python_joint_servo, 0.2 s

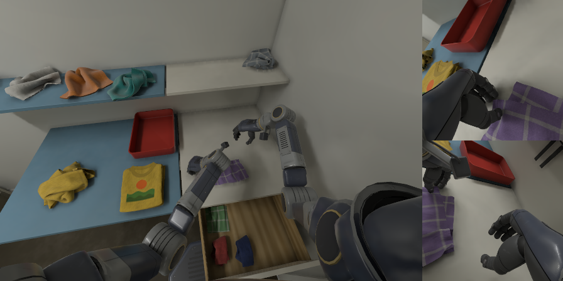R joints 33 34 -22 71 47 -83 -58, 557 -250 876, 0 5 -100, 65 76 3, 40, tips 15 19 124, 21 74 125, 4 74 125, -12 75 121, -28 76 109. L joints -51 31 13 56 -41 -85 91, 483 -29 776, -2 -3 -100, -67 -74 4, 20, tips 15 -30 124, 21 -66 126, 3 -64 125, -13 -64 122, -27 -66 109. Torso joints 637. Base. Head -10 52. Camera 112 -19 1491, 60 -10 -79, -17 -98 0
right.servo_j([0.568, 0.597, -0.385, 1.233, 0.815, -1.456, -1.019])
right.gripper.move(0.040)
right.move_thumb(0.015, 0.019, 0.124)
right.move_index(0.021, 0.074, 0.125)
right.move_middle(0.004, 0.074, 0.125)
right.move_ring(-0.012, 0.075, 0.121)
right.move_little(-0.028, 0.076, 0.109)
left.servo_j([-0.888, 0.539, 0.225, 0.976, -0.724, -1.484, 1.584])
left.gripper.move(0.020)
left.move_thumb(0.015, -0.030, 0.124)
left.move_index(0.021, -0.066, 0.126)
left.move_middle(0.003, -0.064, 0.125)
left.move_ring(-0.013, -0.064, 0.122)
left.move_little(-0.027, -0.066, 0.109)
torso.move(0.637)
base.move(0.000, 0.000, 0.000)
head.move(-0.174, 0.906)

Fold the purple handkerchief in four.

right.move_little(-0.028, 0.077, 0.109)
left.servo_j([-0.890, 0.540, 0.225, 0.974, -0.723, -1.485, 1.586])
left.gripper.move(0.014)
left.move_thumb(0.015, -0.034, 0.124)
left.move_index(0.021, -0.060, 0.125)
left.move_middle(0.004, -0.059, 0.125)
left.move_ring(-0.013, -0.059, 0.122)
left.move_little(-0.027, -0.061, 0.109)
